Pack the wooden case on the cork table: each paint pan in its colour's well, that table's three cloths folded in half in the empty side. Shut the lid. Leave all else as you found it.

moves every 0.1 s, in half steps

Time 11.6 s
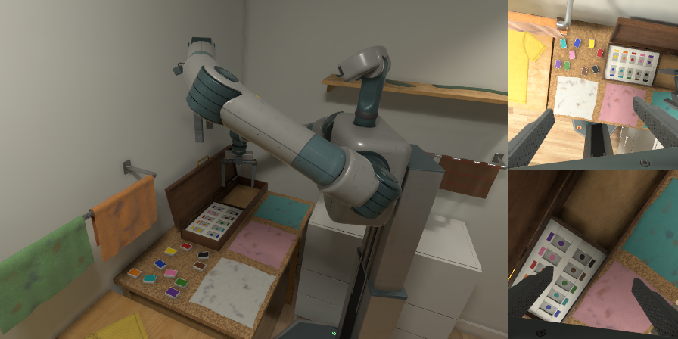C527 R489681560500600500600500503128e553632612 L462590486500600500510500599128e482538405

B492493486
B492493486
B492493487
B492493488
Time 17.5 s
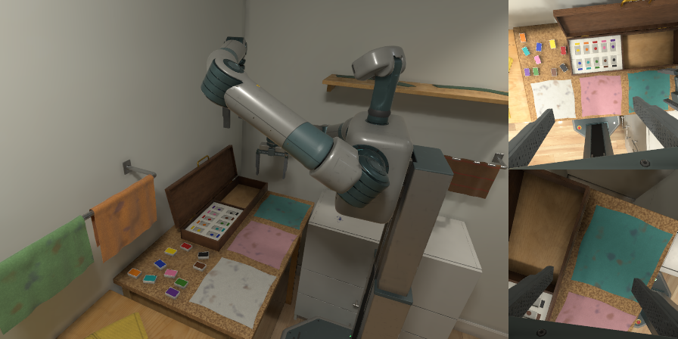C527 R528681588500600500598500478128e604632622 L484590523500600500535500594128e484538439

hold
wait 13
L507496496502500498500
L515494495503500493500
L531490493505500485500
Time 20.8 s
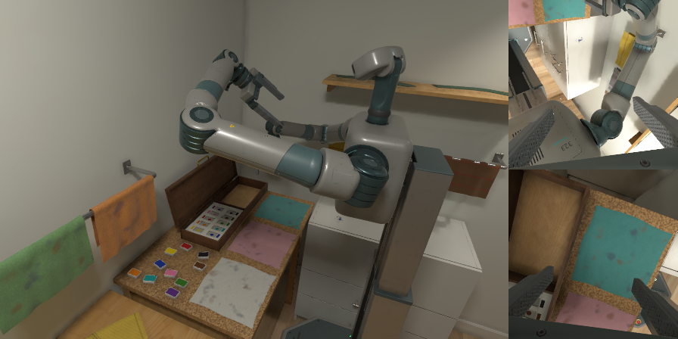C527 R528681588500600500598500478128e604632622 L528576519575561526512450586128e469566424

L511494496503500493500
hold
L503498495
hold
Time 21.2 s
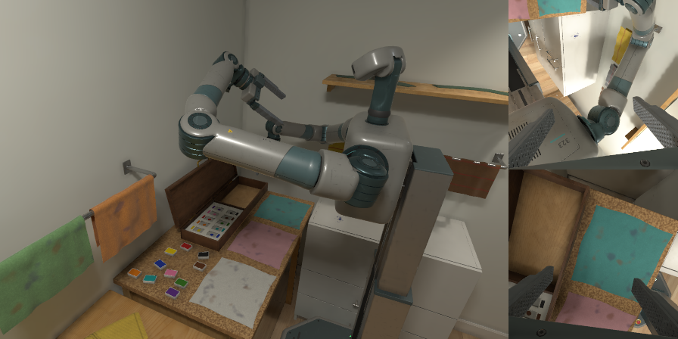C527 R528681588500600500598500478128e604632622 L529575519576559526510449585128e469569424

hold
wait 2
L503498493
hold
hold
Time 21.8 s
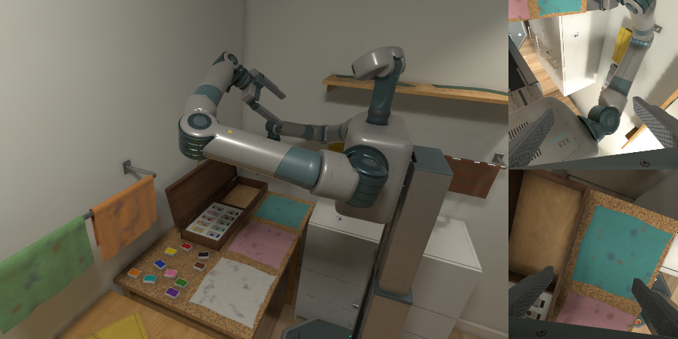C527 R528681588500600500598500478128e604632622 L529575519577559526510449585128e468569423

hold
hold
L503498497 B500501500
B501510497
B503523492
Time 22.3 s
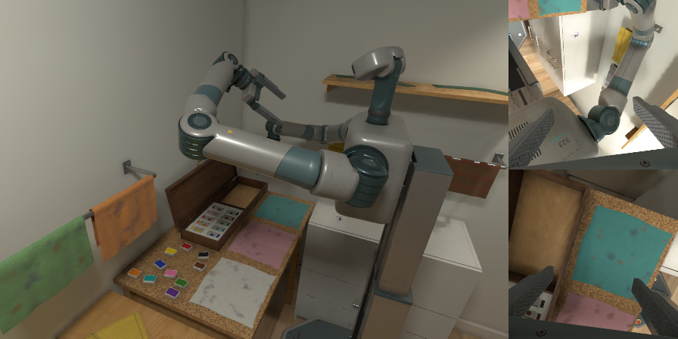C527 R528681587499600500598500478128e604632621 L529575519577559526510449585128e468569423

B504534487
B504533488
B502521493
B501508493
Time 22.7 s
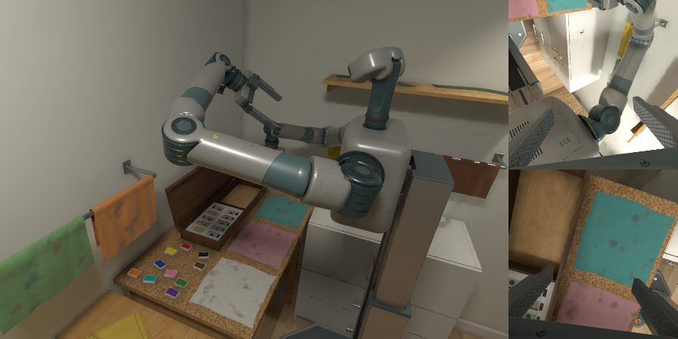C527 R525680576500600501597500475128e603632610 L524575507578558524513448584128e461569416

B500503483
B500506466
B499511451
B499515440
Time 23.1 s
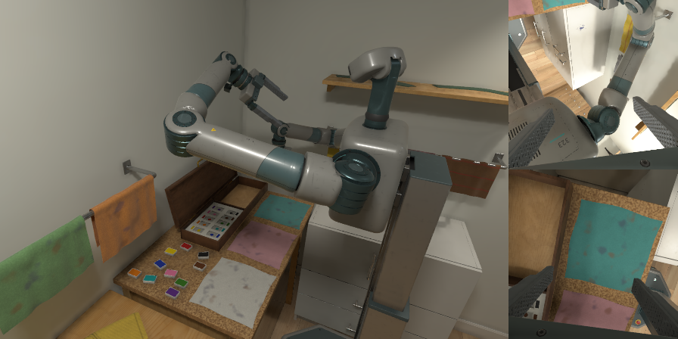C527 R538682584500600499594500467128e616632607 L531575516579559517520449584128e458568427

B500518432
B500520427
B500520425
B500518428
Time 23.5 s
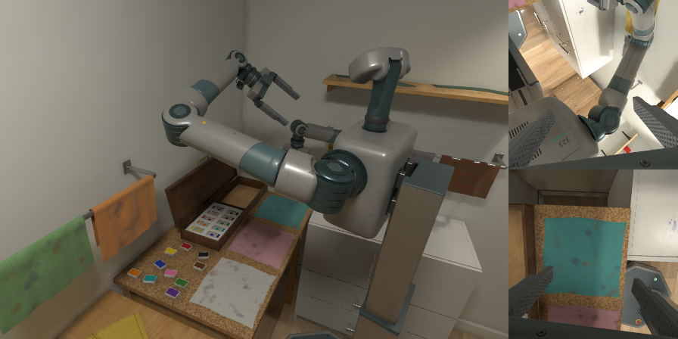C527 R561681585500600500586500449128e644632595 L540575520581559501536448578128e453569449

B501516435
B500513447
B500509461
B500505476
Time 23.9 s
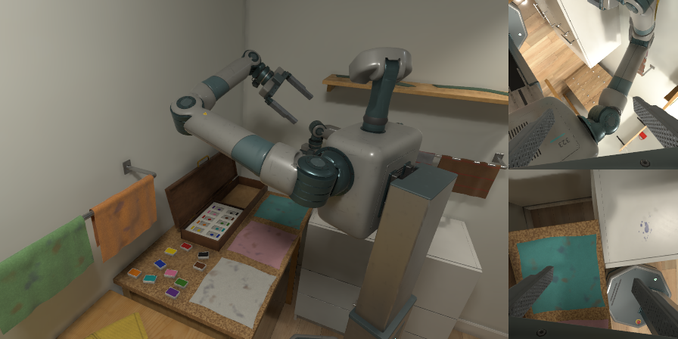C527 R582681586499600500576500436128e665632581 L551575525580559488549449571128e453569468

hold
hold
hold
hold
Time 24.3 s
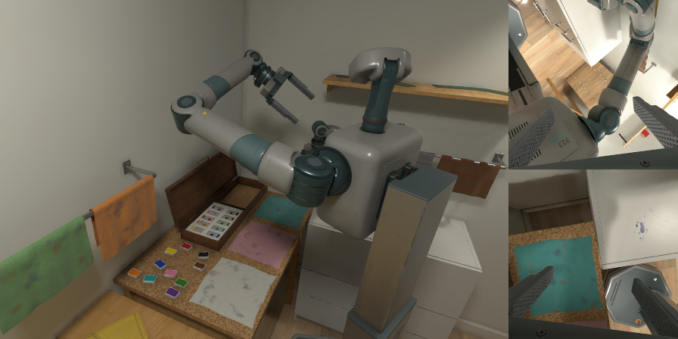C527 R584681586500600500575500434128e667632580 L552575525580559487550449570128e453569470

hold
hold
hold
hold
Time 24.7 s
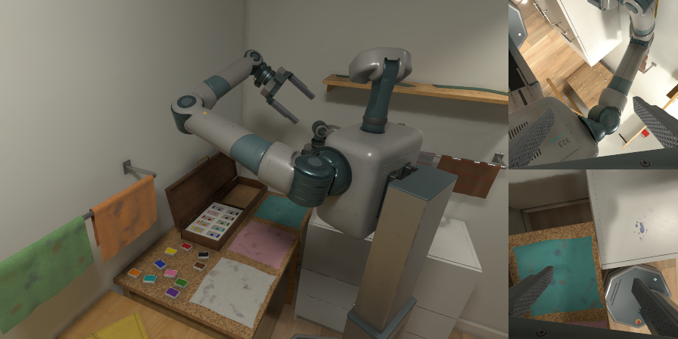C527 R584681586500600500575500434128e667632580 L552575525580559487550449570128e453569470

L499498496
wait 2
L494506493500500502500
L485516489501498504495
L471534482500496508500
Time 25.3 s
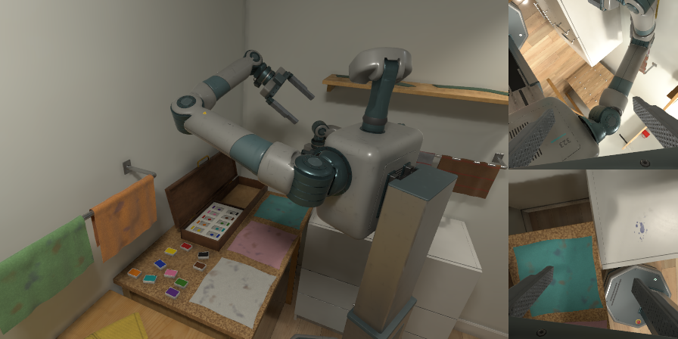C527 R584681586500600500575500434128e667632580 L551576525579559487550449570123e452569469

L458552474499494515495
L441572466498492519500
L428588458499490523495
L419598454500488527500
